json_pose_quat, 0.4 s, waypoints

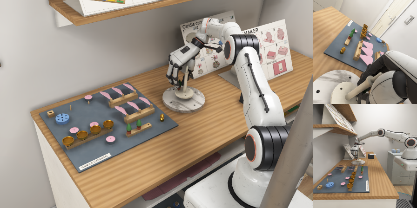R 699 -235 96, 1 5 -100, 19 98 5, 12, tips 22 49 176, 34 81 178, 9 83 178, -14 60 80, -31 60 72. Base. Camera -215 617 898, 63 -49 -60, -59 -80 4
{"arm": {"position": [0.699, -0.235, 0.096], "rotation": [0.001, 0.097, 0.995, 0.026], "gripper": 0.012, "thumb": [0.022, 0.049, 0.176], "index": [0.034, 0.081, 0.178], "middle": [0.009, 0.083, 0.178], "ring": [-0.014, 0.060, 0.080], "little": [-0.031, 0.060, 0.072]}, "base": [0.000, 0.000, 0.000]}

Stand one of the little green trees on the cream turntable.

{"arm": {"position": [0.699, -0.235, 0.092], "rotation": [0.002, 0.097, 0.995, 0.026], "gripper": 0.000, "thumb": [0.022, 0.058, 0.173], "index": [0.033, 0.077, 0.176], "middle": [0.008, 0.078, 0.176], "ring": [-0.015, 0.061, 0.080], "little": [-0.030, 0.059, 0.072]}}
